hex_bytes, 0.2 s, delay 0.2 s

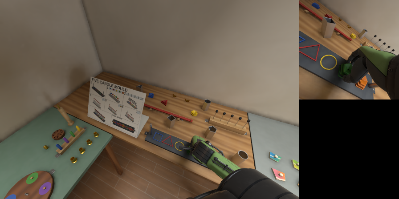R 242 681 307, -1 100 1, 43 0 90, 40, tips 15 18 124, 24 74 126, 6 74 125, -10 44 55. Base. Camera 1503, 0 69 72, 100 0 0

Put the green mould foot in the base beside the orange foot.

7FE802828800800800BBD800800800800800800800800800800800800800800800
